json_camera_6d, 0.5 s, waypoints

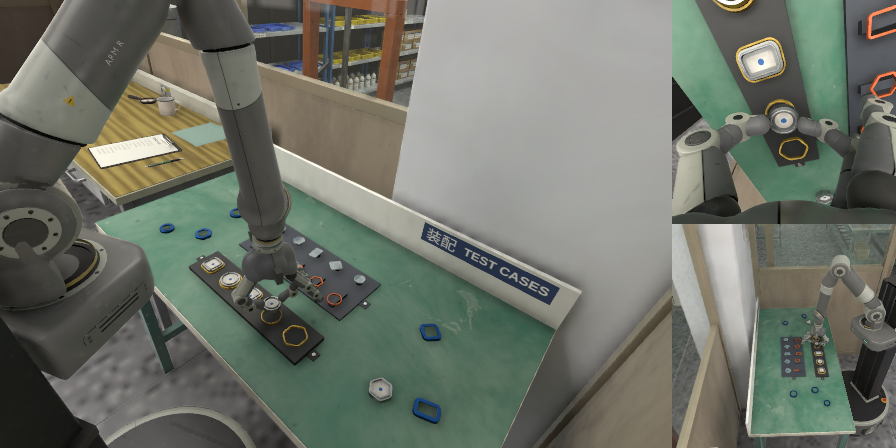R -149 184 831, -6 81 58, 88 -23 42, 33, tips 0 -29 158, 30 105 171, 0 27 160, -30 106 171. Base. Camera 685, 6 -81 -58
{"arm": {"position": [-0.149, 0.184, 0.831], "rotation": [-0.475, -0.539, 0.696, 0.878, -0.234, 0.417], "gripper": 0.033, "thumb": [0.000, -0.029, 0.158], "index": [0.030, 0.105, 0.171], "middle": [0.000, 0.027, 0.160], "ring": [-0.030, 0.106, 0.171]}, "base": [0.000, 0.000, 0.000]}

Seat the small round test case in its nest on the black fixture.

{"arm": {"position": [-0.150, 0.199, 0.830], "rotation": [-0.479, -0.537, 0.694, 0.876, -0.237, 0.421], "gripper": 0.018, "thumb": [0.000, -0.027, 0.157], "index": [0.030, 0.105, 0.171], "middle": [0.000, 0.023, 0.159], "ring": [-0.030, 0.106, 0.171]}, "base": [0.000, 0.000, 0.000]}
